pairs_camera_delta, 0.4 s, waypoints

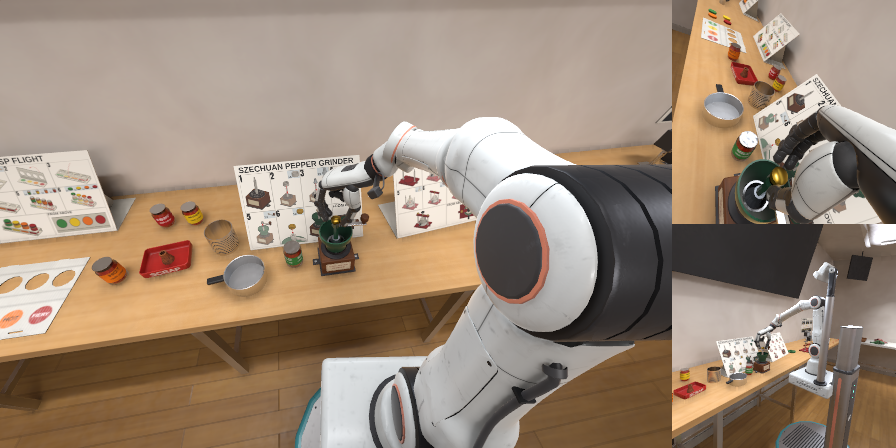R -1 -20 734, -9 70 71, -87 -39 28, 35, tips 21 38 176, 33 94 178, 9 95 178, -14 57 94, -30 55 84. Base. Head -1 48. Camera 1550, 0 -67 -74

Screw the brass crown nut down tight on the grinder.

position x=+0 y=+0 z=+1 rotation rx=-0.4 ry=-30.8 rz=-34.1 grip=-1 thumb thumb_x=+0 thumb_y=+0 thumb_z=+0 middle middle_x=+0 middle_y=+0 middle_z=+0 ring ring_x=+0 ring_y=+0 ring_z=-1 little little_x=+1 little_y=+0 little_z=+0 | base forward=+0 left=+0 turn_left=+0.0
